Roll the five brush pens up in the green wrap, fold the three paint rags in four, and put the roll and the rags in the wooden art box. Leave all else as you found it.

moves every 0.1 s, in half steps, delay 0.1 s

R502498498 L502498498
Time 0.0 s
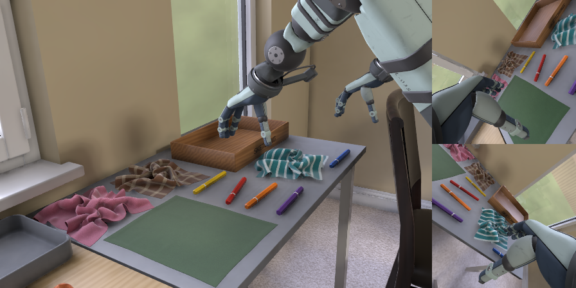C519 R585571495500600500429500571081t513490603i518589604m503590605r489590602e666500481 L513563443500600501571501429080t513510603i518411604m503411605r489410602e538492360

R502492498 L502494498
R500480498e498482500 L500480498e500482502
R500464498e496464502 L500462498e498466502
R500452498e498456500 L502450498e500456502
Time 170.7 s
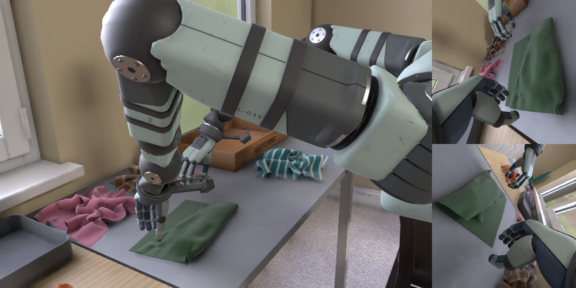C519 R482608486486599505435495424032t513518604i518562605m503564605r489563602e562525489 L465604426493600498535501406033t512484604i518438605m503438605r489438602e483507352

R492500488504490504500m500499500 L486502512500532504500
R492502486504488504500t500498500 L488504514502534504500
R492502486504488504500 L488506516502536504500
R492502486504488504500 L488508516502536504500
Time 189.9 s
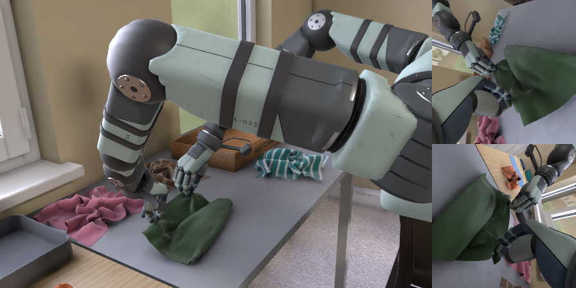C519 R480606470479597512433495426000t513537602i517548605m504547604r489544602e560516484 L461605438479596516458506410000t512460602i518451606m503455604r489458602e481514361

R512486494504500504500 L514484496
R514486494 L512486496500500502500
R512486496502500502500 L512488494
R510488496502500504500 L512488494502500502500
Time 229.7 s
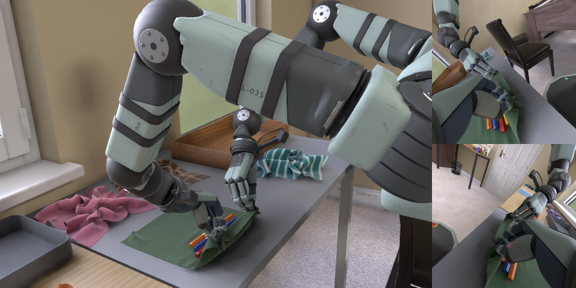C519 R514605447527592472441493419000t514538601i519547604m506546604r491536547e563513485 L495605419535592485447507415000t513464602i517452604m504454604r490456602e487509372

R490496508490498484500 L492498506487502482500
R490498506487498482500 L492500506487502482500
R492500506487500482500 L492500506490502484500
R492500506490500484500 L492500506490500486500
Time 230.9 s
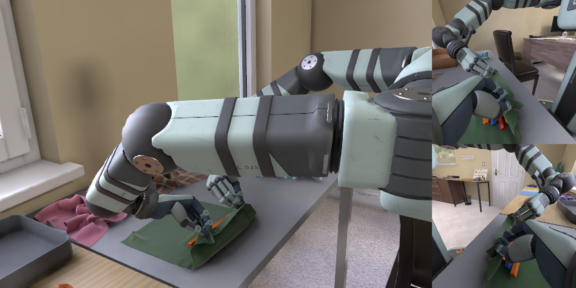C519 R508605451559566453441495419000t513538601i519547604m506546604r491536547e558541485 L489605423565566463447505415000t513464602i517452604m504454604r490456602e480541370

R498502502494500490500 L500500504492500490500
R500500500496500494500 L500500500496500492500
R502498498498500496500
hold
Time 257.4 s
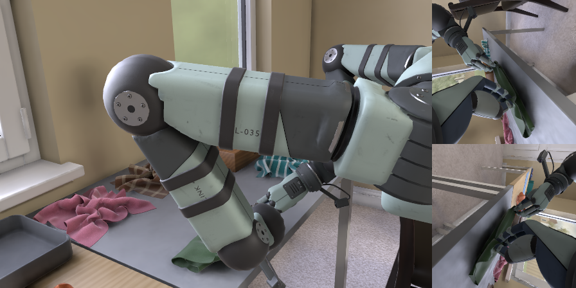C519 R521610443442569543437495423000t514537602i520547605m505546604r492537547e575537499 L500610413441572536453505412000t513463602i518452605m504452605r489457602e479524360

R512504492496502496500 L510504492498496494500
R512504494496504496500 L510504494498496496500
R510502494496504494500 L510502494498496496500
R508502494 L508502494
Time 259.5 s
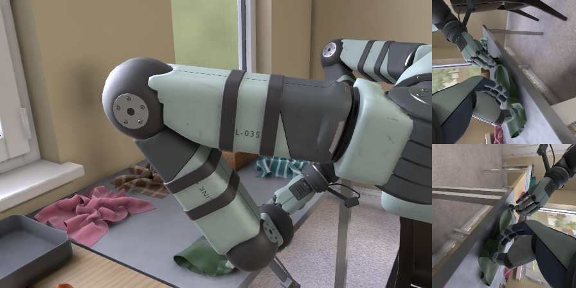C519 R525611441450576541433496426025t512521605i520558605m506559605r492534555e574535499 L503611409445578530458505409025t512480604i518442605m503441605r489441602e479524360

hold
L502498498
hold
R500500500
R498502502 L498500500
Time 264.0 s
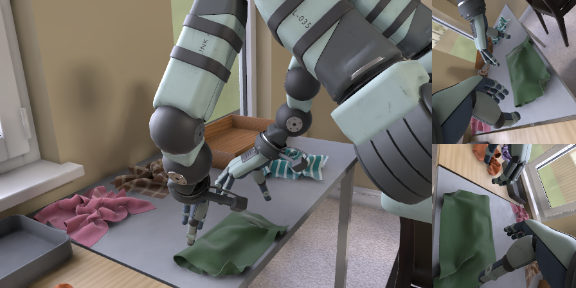C519 R509598441500599515400500502081t513489603i517589604m503590605r490590602e558490456 L484594406483598503485500401038t513486604i518435605m503435605r489435602e509487383

R482498493492530500500 L468490499498498492500i500499500m500499500r500499500
R482498493492528502500 L468492497498498492500
R482500495492526502500 L462492499498498492500
R484504492492526502500 L456490503498500492500
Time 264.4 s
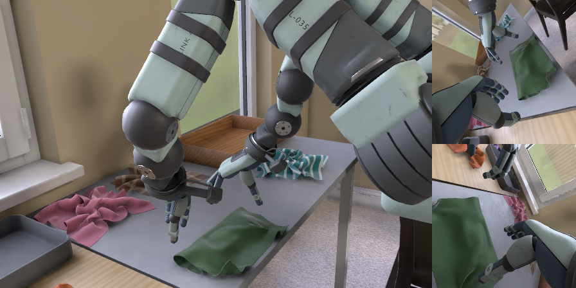C519 R505598439502600509402500522081t513489603i517589604m503590605r490590602e556491452 L477592405488599501486500401039t513486604i518435605m503434605r489434602e507488381

R484510490494528504500 L448490506500500492500
R484516490494528504500e474532493 L442492508500500492500
R486518490494528502500e474542509 L438492510500500492500
R488518492494526502500e476544511 L442494512500500494500
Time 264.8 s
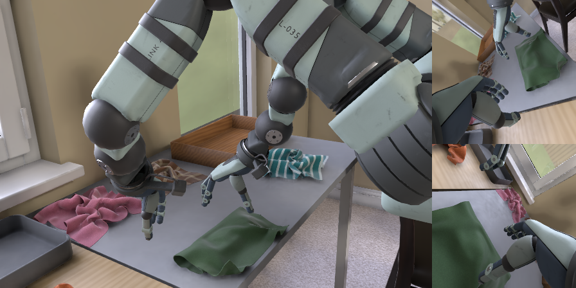C519 R501601436502600503410500544081t513489603i517589604m503590605r490590602e550497449 L464590406496600500486500401039t513486604i518435605m503434605r489434602e498493376

R490516492496520502500e478540507 L452494511498500496500
R494512494498514502500e482532505 L464494509498500496500
R498508498500508502500e488524502 L480496505
R500502498500504502500 L494498502
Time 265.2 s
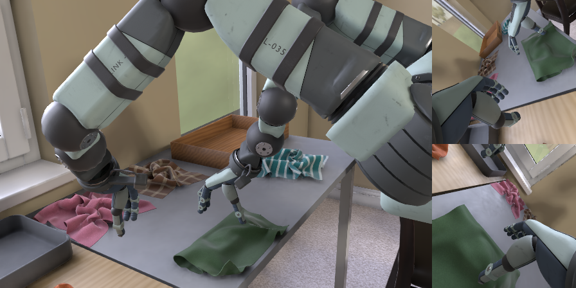C519 R498604435501600500417501556081t513489603i517589604m503590605r490590602e547504450 L454589408500600499486499401039t513486604i518435605m503434605r489434602e493497373

hold
hold
hold
hold
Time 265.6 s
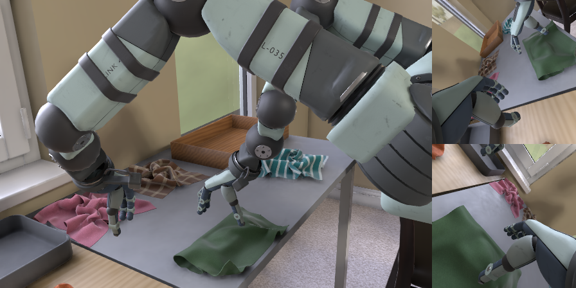C519 R498604435500600500418500557081t513489603i517589604m503590605r490590602e547504450 L454589408500600499486499401039t513486604i518435605m503434605r489434602e493497373

hold
R504498502
L504498502
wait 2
L502498500
R502500500
R502504500
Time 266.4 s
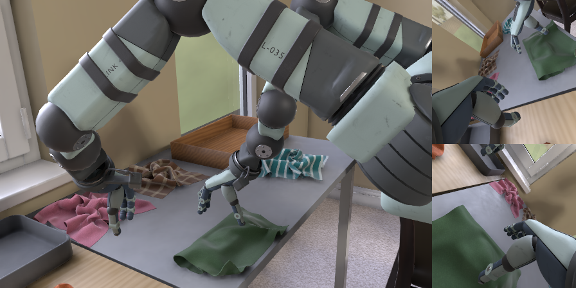C519 R498604435500600500418500557081t513489603i517589604m503590605r490590602e547504450 L454589408500600500486499401039t513486604i518435605m503434605r489434602e493497373

R502510500
R502516502
R502518500e492522510
R500518500e490530516
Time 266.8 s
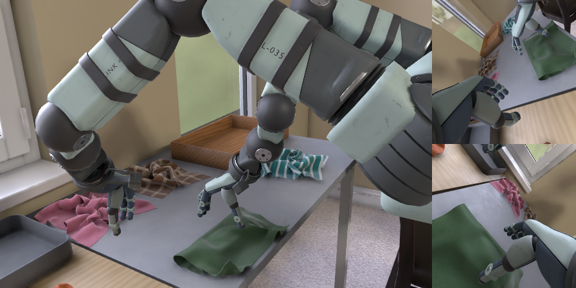C519 R498606435500600500418500557081t513489603i517589604m503590605r490590602e546506450 L454589408500600500486499401039t513486604i518435605m503434605r489434602e493497373

R502518500e492528514
R502516500
R502510500
hold
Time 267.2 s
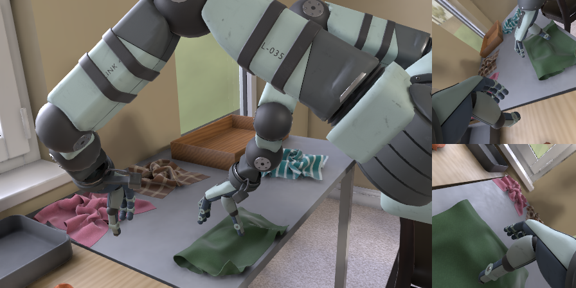C519 R498611435500600500418500557081t513489603i517589604m503590605r490590602e544511452 L454589408500600499486499401039t513486604i518435605m503434605r489434602e493497373

hold
hold
R502500500
R502502500
R502504500
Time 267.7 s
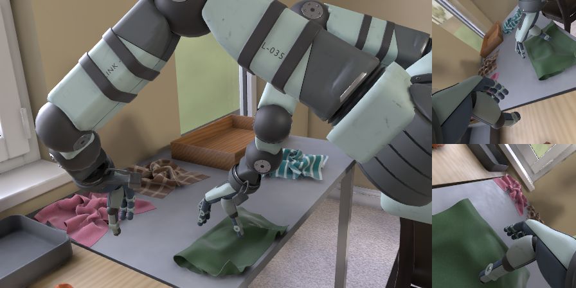C519 R498611435500600500418500557081t513489603i517589604m503590605r490590602e544511452 L454589408500600500486499401039t513486604i518435605m503434605r489434602e493497373

R502506500
R502508502
R504510502e496518510
R504510500e496522514
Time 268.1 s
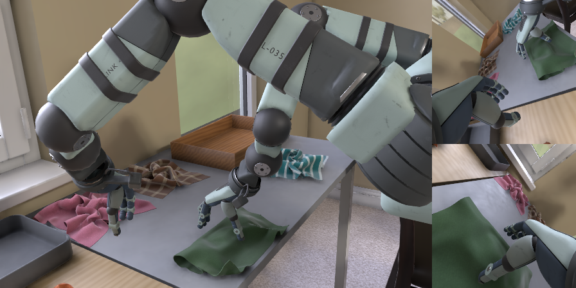C519 R498613435500600500418500557081t513489603i517589604m503590605r490590602e544513452 L454589408500600500486499401039t513486604i518435605m503434605r489434602e493497373

R502510500e496524514
R502508500e498516510
R502506502e498510504
R504506500e498508502
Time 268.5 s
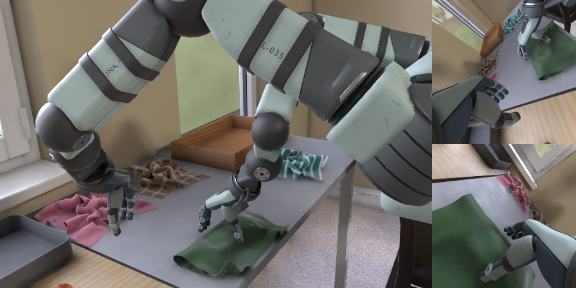C519 R498615435500600500418500557081t513489603i517589604m503590605r490590602e543517454 L454589408500600499486499401039t513486604i518435605m503434605r489434602e493497373

R504504500
R502502500
hold
hold
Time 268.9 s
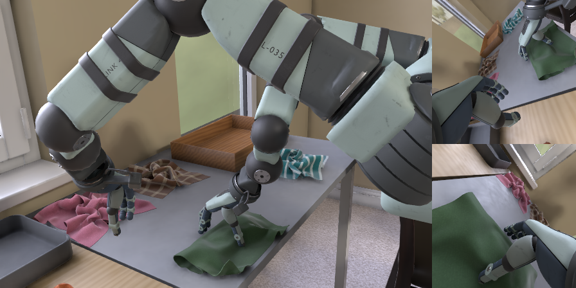C519 R498616435500600500418500557081t513489603i517589604m503590605r490590602e543518454 L454589408500600500486499401039t513486604i518435605m503434605r489434602e493497373

hold
Rt500504501i500497501m500496500r500497500
Rt500507501i500493501m500493500r500493500
Rt500510501i500490501m500490500r500490500
Ri500490500m500489500r500489500
Rt499506500i500495500m500495500r500495500
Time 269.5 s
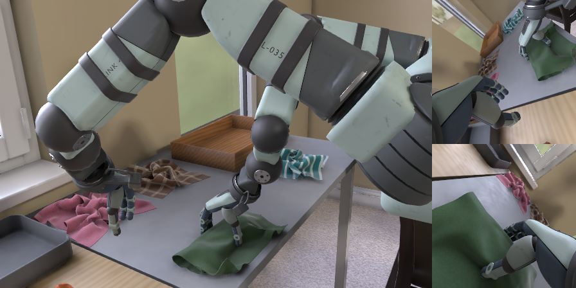C519 R498616435500600500418500557074t513495604i517582605m504582605r490582602e543518454 L454589408500600500486499401039t513486604i518435605m503434605r489434602e493497373

Rt500503501i500494500m500495500r500495500
Rt499506501i500497501m500499500r500495500
Rt500510501i500495501m500498500
Rt500511502
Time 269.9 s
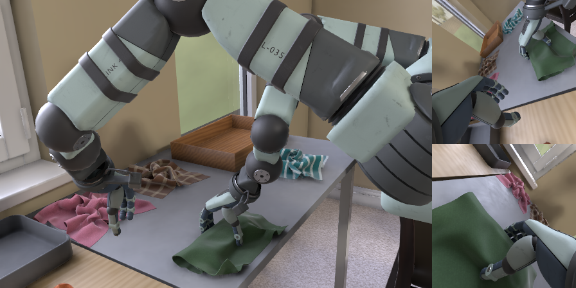C519 R498616435500600500418500557074t513493604i517580605m503580605r490577602e543518454 L454589408500600500486499401039t513486604i518435605m503434605r489434602e493497373

hold
hold
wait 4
R502498502500500500500t500512501m500498500
R502496502i500495500
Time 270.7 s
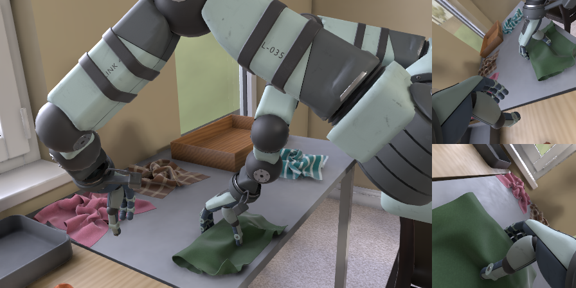C519 R498616435500600500418500557074t513494604i517580605m503580605r490577602e543517454 L454589408500600500486499401039t513486604i518435605m503434605r489434602e493497373

R502492502498500498500
R500490502i500494501
R500488502498500498500t499511501m500497500
R500488500t500507500i500495500m500496500r500496500
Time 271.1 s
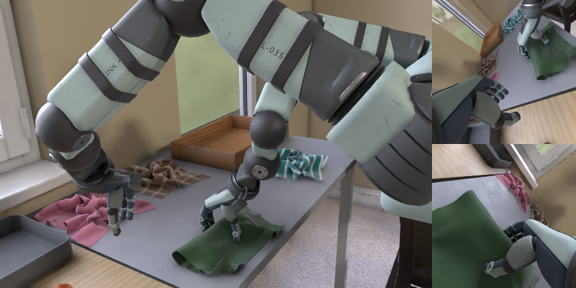C519 R497615436502600499418502557062t513503605i517576605m503578605r490575602e543516455 L454589408500600499486499401039t513486604i518435605m503434605r489434602e493497373

R500488500498500498500
R500488502498500498500t500504500i500496500m500496500r500496500
R500490502498500498500t500505500i500496500m500495500r500495500
R502494502t500505500i500496500m500495500r500495500
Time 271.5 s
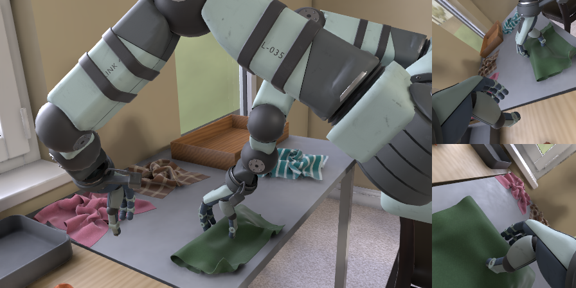C519 R497613436503600498418504557051t513509605i517571606m504574605r490571602e544515456 L454589408500600500486499401039t513486604i518435605m503434605r489434602e493497373

Rt499499500i500500499m500499500r500499500
Rt499499500i501500500m500498500
Rm500498500
Rt500498500i500501500m500499500r500503500
R502498500t500497500i500502500m500501500r500503500
R502496500t500498500i500501500m499500500r500501500
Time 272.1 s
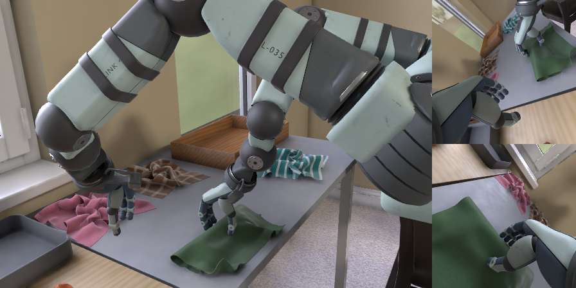C519 R497612436504600497418505557046t512511605i518569605m504569605r490569602e545514457 L454589408500600500486499401039t513486604i518435605m503434605r489434602e493497373

R504492500500500502500t500496500i500503500m500503500r500504500
R504492500502500502500t500499500i500501500m500501500r500501500
R504492500502500502500t500496500i500504500m500504500r500504500
R502492500t500499500i500501500m500501500r500501500
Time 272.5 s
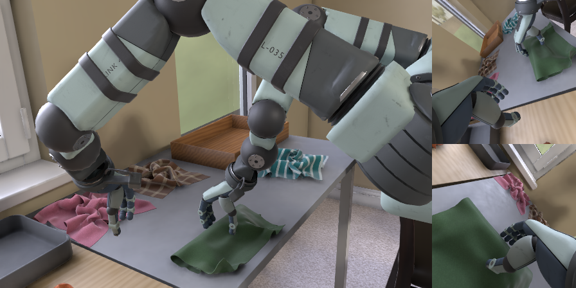C519 R497611436503600498418504557051t512507605i518571605m503571605r490572602e545513457 L454589408500600499486499401039t513486604i518435605m503434605r489434602e493497373

R502494502502500502500t500495500i500504500m500504500r500504500
R502496502t500498500i500501500m500501500r500501500
R504496500500500502500t500495500i500505500m500505500r500504500
R504498498500500502500t500498500i500502500m500502500r500502500
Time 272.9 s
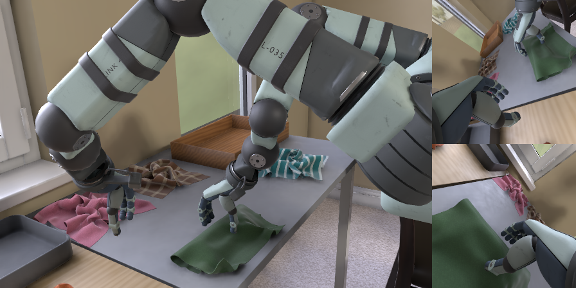C519 R497610436502600499418502557058t512504605i518574605m503574605r490575602e545513456 L454589408500600500486499401039t513486604i518435605m503434605r489434602e493497373

Rt500495500i500505500m500505500r500505500
R504500500502500502500t500498500i500502500m500502500r500502500
R504502500t501495500i500505500m500505500r500505500
Rm500502500r500502500
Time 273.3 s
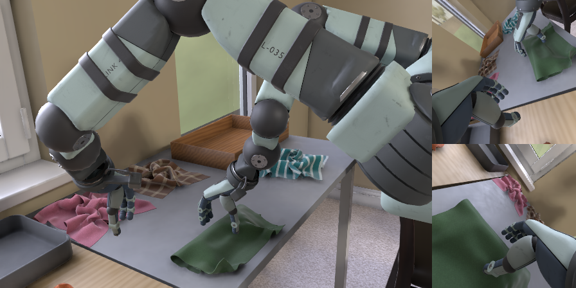C519 R497610436501600500418501557066t512500605i518579606m503579605r490579602e545513455 L454589408500600500486499401039t513486604i518435605m503434605r489434602e493497373

R502502500t500495500i500505500m500505500r500505500
R502502500500500502500t500494499i500506499m500507500r500507500
R502504500t500493498i500506499m500508500
R504506500m500506500r500506500
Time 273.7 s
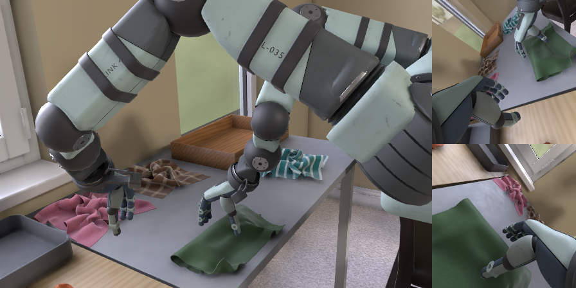C519 R497611436500600500418500557080t513493604i518586605m503585605r490586602e544513455 L454589408500600500486499401039t513486604i518435605m503434605r489434602e493497373

R504510500
R502514500t500499500
R502516500502500502500
R502516500
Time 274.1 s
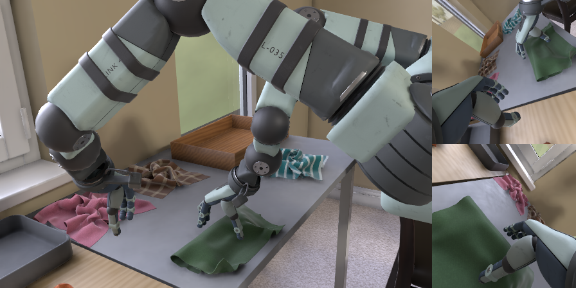C519 R497613436500600500418500557081t513489603i518589604m503590605r489590602e544515455 L454589408500600500486499401039t513486604i518435605m503434605r489434602e493497373

R502512500
R504510502
hold
R502500500
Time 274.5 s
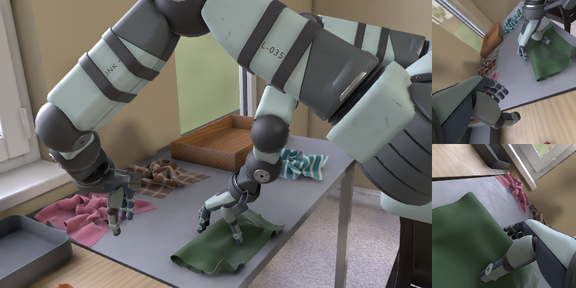C519 R497616436499600501418499557081t513489603i518589604m503590605r489590602e543517454 L454589408500600500486499401039t513486604i518435605m503434605r489434602e493497373

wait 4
R502500500
hold
R504502500
hold
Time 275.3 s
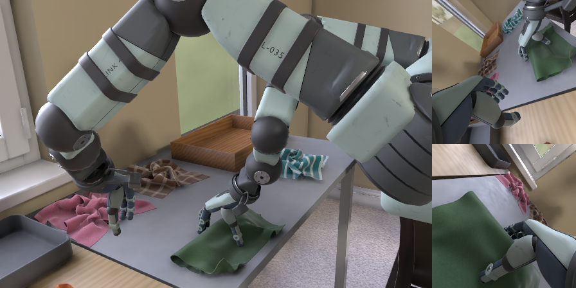C519 R497617436499600501418499557081t513489603i518589604m503590605r489590602e543518454 L454589408500600500486499401039t513486604i518435605m503434605r489434602e493497373

R502502500
hold
hold
hold
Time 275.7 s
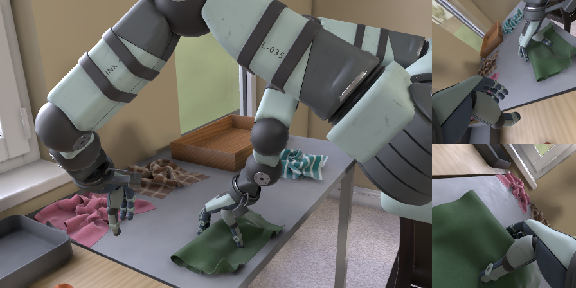C519 R497617436499600501418499557081t512489603i518589604m503590605r489590602e542518454 L454589408500600500486499401039t513486604i518435605m503434605r489434602e493497373

Rt500501500i500499500m500499500r500498500
R504500500t500503501i499498501r500495500
Rt500510503i499494502m500495500r500493500
R506502500t500504501i500498501m500496500r500498500
R506502498t500504501i500498500m500499500
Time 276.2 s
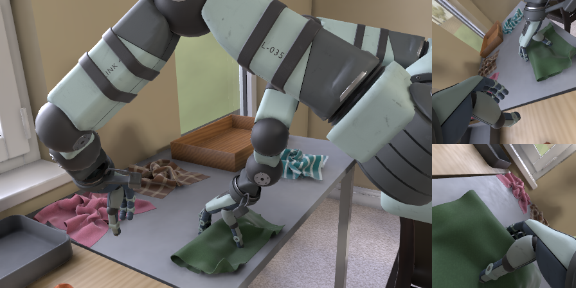C519 R497617436499600501418499557081t512491604i517587605m503588605r490585603e542518454 L454589408500600500486499401039t513486604i518435605m503434605r489434602e493497373

Rt500503500i500498500m500498500r500499500
R504502498t500505501i500501500r500496500
R506502498t500514502i500496501m500495500r500495500
Rt501522502i500491502m500493500r500496500
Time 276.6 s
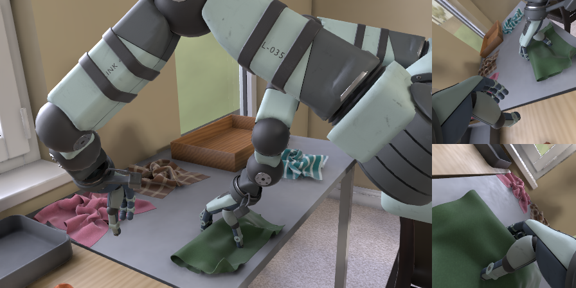C519 R498617435500600501418499557078t512494604i518584606m503585605r490584602e542518454 L454589408500600500486499401039t513486604i518435605m503434605r489434602e493497373

R506502500t501523501i500489502m500493500
R506502500t501520500i500492501m500495500r500498500
Rt501516499i500493500m500496500r500497500
R504502498i500492500m500496500r500497500
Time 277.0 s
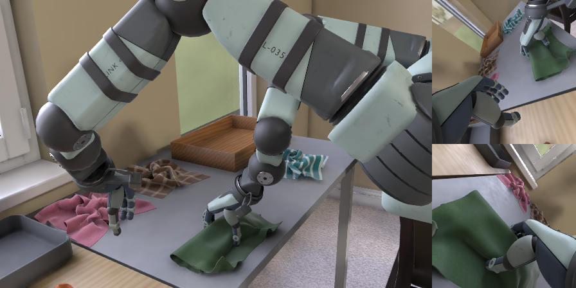C519 R499617435500600500418500557059t512507606i518578607m503578605r490580602e543518454 L454589408500600500486499401039t513486604i518435605m503434605r489434602e493497373

Rt501513498i500493499m500495500r500496500
R504502498t501512497i500490498m500490499r500493500
R506500498t501506498i500492498m500492499r500491500
R506500498t501503499m500494500r500491500
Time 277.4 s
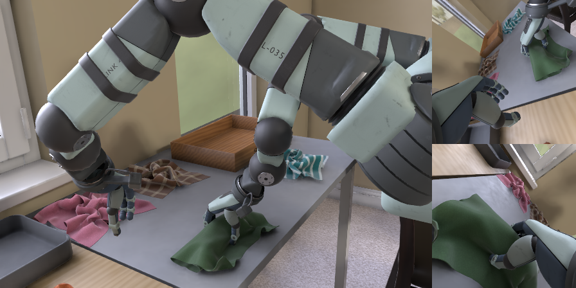C519 R499617435500600500418499557040t512519605i518570606m503572605r490575602e542518453 L454589408500600500486499401039t513486604i518435605m503434605r489434602e493497373

Rt500496500i500500499m500499500r500495500
R506500498t500494501i500500501m500499501r500497500
Rt500490501i500502500m500501500r500501500
R506500498t500493501i500500501m500499500r500499500
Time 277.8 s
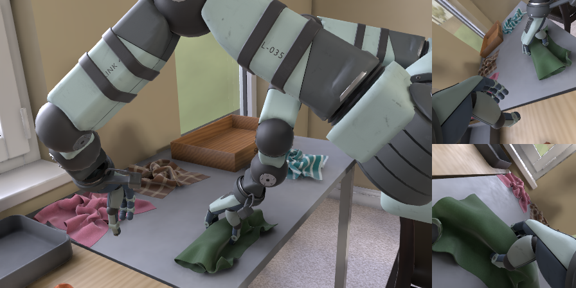C519 R499617434499600501418499557034t513520604i518566605m503567605r490567602e542518453 L454589408500600500486499401039t513486604i518435605m503434605r489434602e493497373

R506500498t500494501m500499500
Rt500499500
R506502498m500501500r500497500
R506502498t501507499i500496499m500499500r500494500
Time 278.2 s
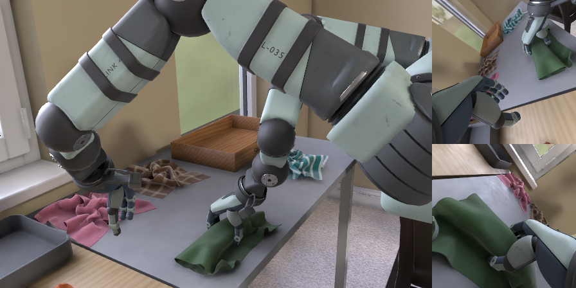C519 R500617434499600501418499557040t512514605i518566606m503566605r490566603e542518453 L454589408500600500486499401039t513486604i518435605m503434605r489434602e493497373

Rt501511499i500493499m500497500
Rt501513498i500492499m500496500
Rt501510498r500497500
Rt500505499i500496499m500497499r500496500
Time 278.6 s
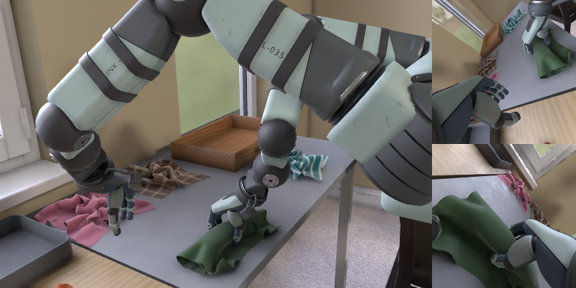C519 R500617433499600501418499557029t513521604i518562605m503564605r490561603e542518453 L454589408500600500486499401039t513486604i518435605m503434605r489434602e493497373

Rt500501501i500498500m500498500r500496500
Rt499499501i500499500
Rt499498501
Rm500499500r500497499
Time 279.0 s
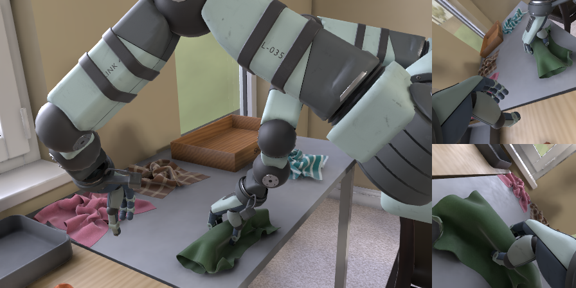C519 R500617434499600501418499557024t513524604i518560605m503561605r490558603e542518452 L454589408500600500486499401039t513486604i518435605m503434605r489434602e493497373

hold
hold
Rr500498500
Rt500498500
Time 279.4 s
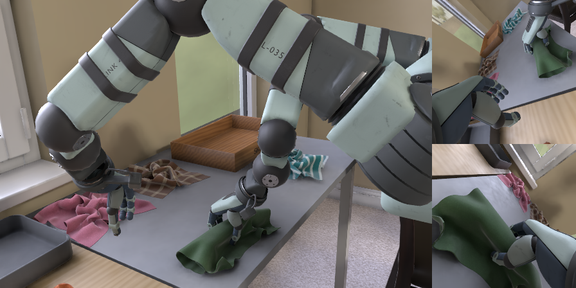C519 R500617434499600501418499557024t513523604i518560605m503561605r490557602e542518452 L454589408500600500486499401039t513486604i518435605m503434605r489434602e493497373

hold
hold
hold
hold
